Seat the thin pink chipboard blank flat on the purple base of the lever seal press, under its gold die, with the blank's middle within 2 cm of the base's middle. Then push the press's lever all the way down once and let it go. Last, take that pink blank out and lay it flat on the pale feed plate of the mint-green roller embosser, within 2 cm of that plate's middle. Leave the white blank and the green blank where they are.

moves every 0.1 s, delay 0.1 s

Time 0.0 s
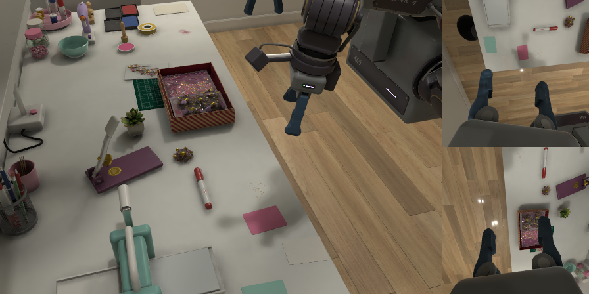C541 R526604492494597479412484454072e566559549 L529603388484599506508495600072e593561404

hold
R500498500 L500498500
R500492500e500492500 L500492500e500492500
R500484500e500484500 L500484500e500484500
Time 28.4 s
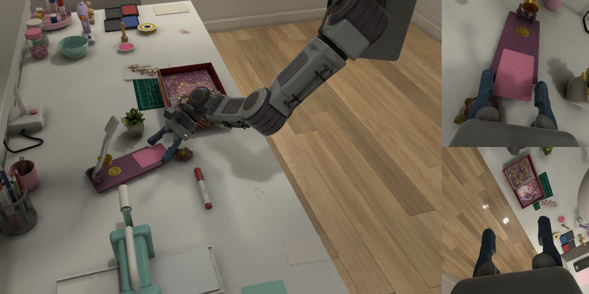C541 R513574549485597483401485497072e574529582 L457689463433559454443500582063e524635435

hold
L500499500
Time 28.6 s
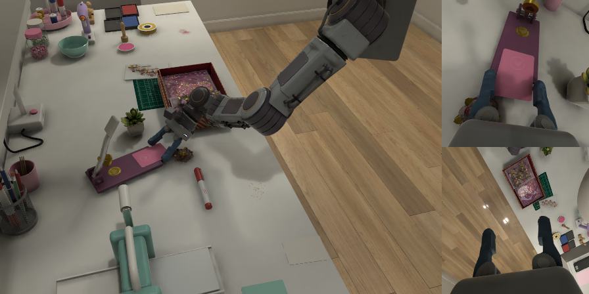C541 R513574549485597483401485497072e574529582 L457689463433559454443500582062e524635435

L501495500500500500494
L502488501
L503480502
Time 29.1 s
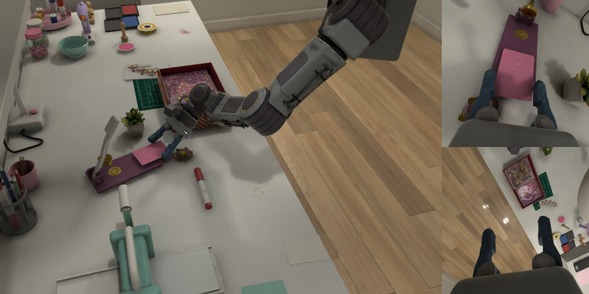C541 R513574549485597483401484497072e574530582 L457685463433559455444499583062e523633433

L504480503
L503488502
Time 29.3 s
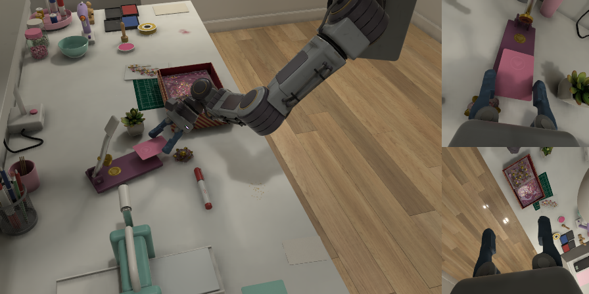C541 R513574549485597483401484497072e574530582 L458682464433559455444499583062e522632432

hold
hold
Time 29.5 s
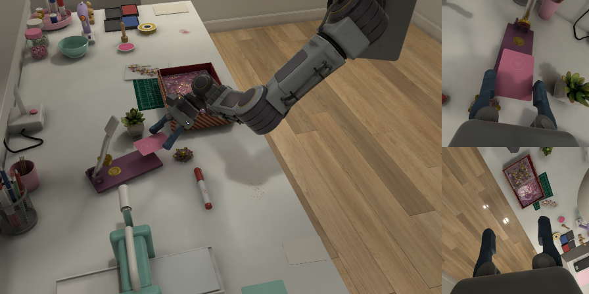C541 R513574549485597483401484497072e574530582 L459680464433559455444499583062e521631431

L500499500
hold
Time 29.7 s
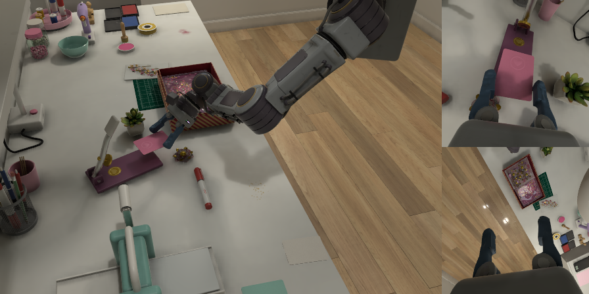C541 R513574549485597483401484497072e574529582 L459679464433559454443500582062e521630431

hold
L503498491
L508497481500502500500
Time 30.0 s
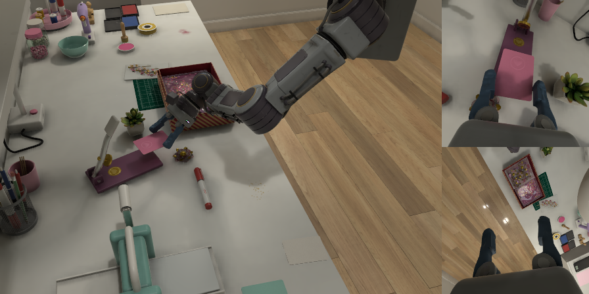C541 R513574549485597483401485497072e574529582 L459679464433559454443500582062e521630431

L514494464499503500500
L519492450499504500500
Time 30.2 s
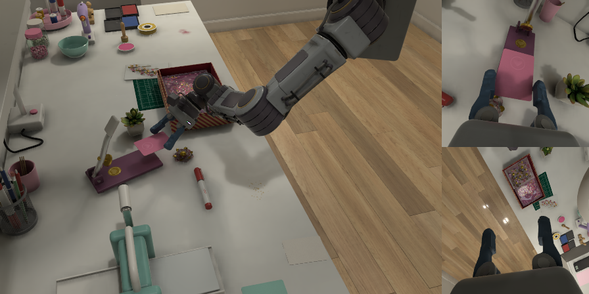C541 R513574549485597483401484497072e574530582 L461678459432559456445499583062e522629425

L523490440499505500500
L525489435500505500500
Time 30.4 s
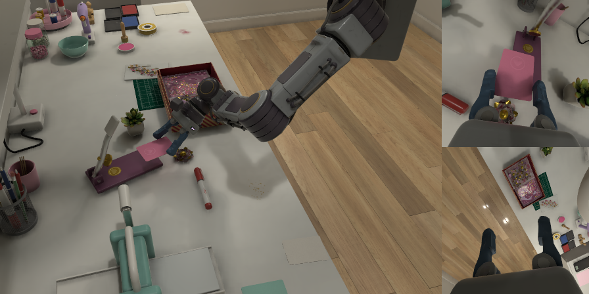C541 R513574549485597483401484497072e574530582 L463677453431558457446500584062e522627421

L527489432500505500500e533468436
L527489431500505500500
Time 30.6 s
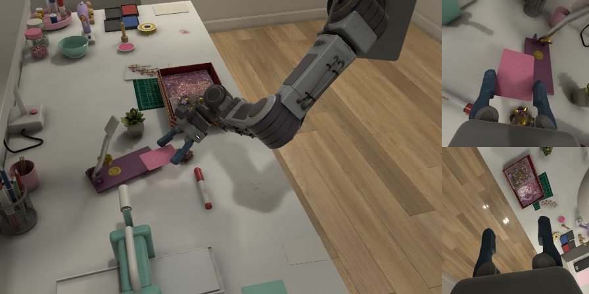C541 R513574549485597483401484497072e574530583 L468675440430558459450499586062e528621406

L527489431499506500500
L527489432499506500500
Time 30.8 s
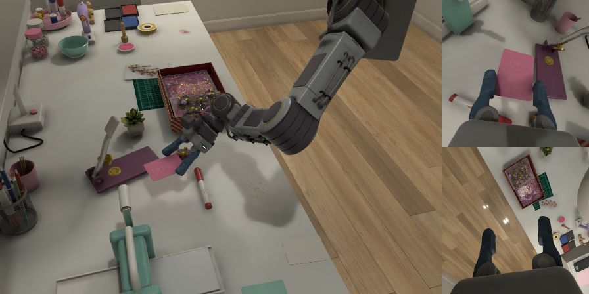C541 R513574549485597483401484497072e574530583 L471674432429558461451500587062e532618401

L528490432499507501500
L528491433500507501500
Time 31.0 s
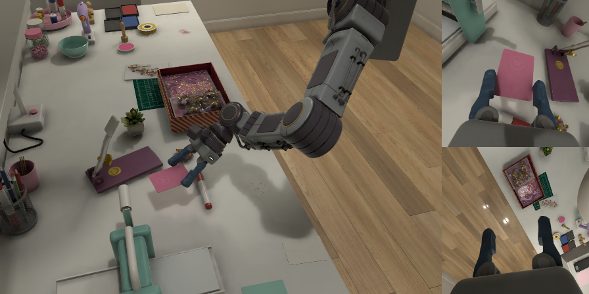C541 R513574549485597483401485497072e574530583 L476672421428558463454500589062e539612393

L529493433500507500500
L530496433500507500500
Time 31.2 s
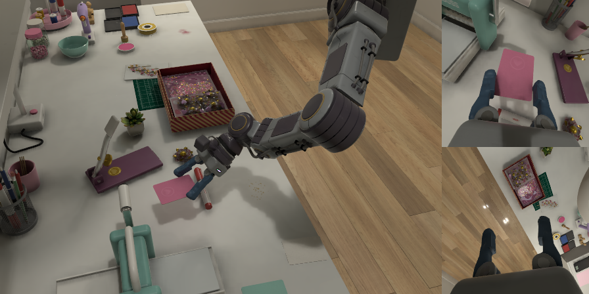C541 R513574549485597483401485497072e574530583 L481670408425557466459500591062e549599384

L530499433500508500500
L530501433500508500500
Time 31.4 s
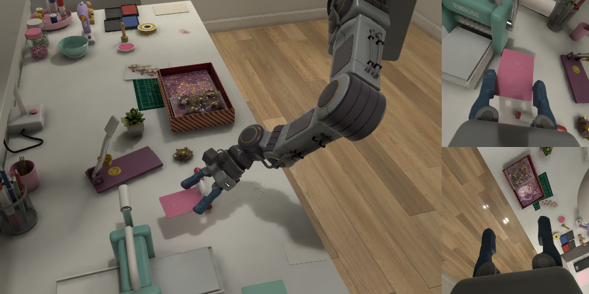C541 R513574549485597483401485497072e574530583 L486670397424558470463499593062e553591382

L529503433499509500500
L527504434499509500500
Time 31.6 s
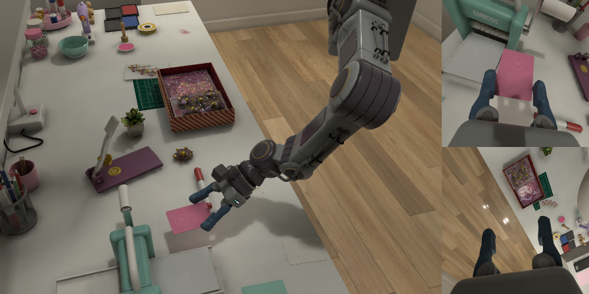C541 R513574549485597483401485497072e574530583 L491670386423558473467500594062e556586382

L518508441500508499500
L507512451500506498500
